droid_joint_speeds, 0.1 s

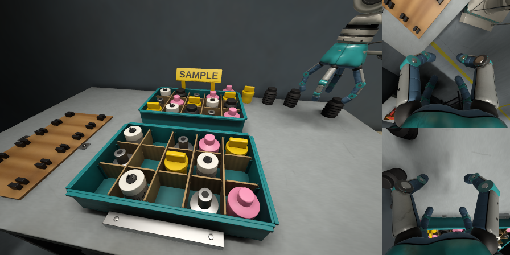R joints 56 98 -77 101 98 -65 -88, 364 -541 119, -1 0 -100, -22 98 1, 89, tips 0 -51 123, 51 0 123, 0 51 123, -51 0 123. L joints 74 86 -74 118 -84 80 -72, 391 365 198, 1 0 -100, -50 -87 0, 56, tips 0 35 123, 35 0 123, 0 -34 123, -35 0 123. Torso joints 525. Base. Head -23 37. Camera 156 -34 283, 74 -31 -60, -39 -92 0

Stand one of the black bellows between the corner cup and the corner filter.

[-0.19, -0.08, 0.05, -1.01, 0.38, -0.05, -1.04, 0.29, 0.000, 0.000, 0.000, 0.000, 0.000, 0.000, 0.000, 0.000, 0.000, 0.000, 0.000, 0.000, 0.00, 0.00, 0.00, 0.00, 0.00, 0.00, 0.00, 0.56, 0.000, 0.000, 0.000, 0.000, 0.000, 0.000, 0.000, 0.000, 0.000, 0.000, 0.000, 0.000, 0.000, 0.000, 0.000, 0.00, 0.00, 0.00]
